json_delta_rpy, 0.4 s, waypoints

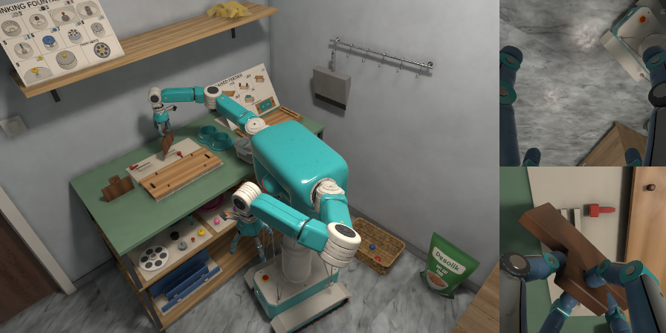R 410 -683 180, 0 0 -100, 56 83 0, 43, tips 0 -29 122, 10 0 116, 0 28 123, -9 0 116. L 367 268 251, 0 0 -100, 0 -100 0, 126, tips 0 73 123, 73 0 123, 0 -73 123, -73 0 123. Base. Camera 639 928 1167, -31 -71 -64, -89 46 -7

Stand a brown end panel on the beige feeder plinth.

{"right": {"position": {"x": -2.2, "y": 22.0, "z": 14.9}, "rotation": {"roll": 0.0, "pitch": 0.1, "yaw": 35.0}, "grip": 0.23, "thumb": {"thumb_x": 0.0, "thumb_y": 28.6, "thumb_z": -15.6}, "index": {"index_x": -15.7, "index_y": 0.0, "index_z": -10.4}, "middle": {"middle_x": 0.0, "middle_y": -39.0, "middle_z": -25.0}, "ring": {"ring_x": 15.6, "ring_y": 0.0, "ring_z": -10.4}}, "left": {"position": {"x": 0.0, "y": 0.1, "z": 0.0}}, "base": {"forward": 0.1, "left": 0.0, "turn_left": 0.0}}
